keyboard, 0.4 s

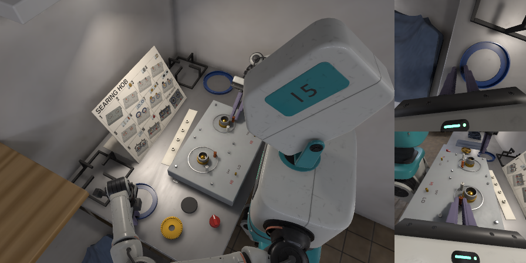R 156 955 763, -38 60 -70, -88 0 47, 11. L -237 1017 336, 0 100 0, 4 0 100, 23. Base. Camera 1032, -1 81 58, 100 1 0

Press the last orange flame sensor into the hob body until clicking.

R> z15 L> x23
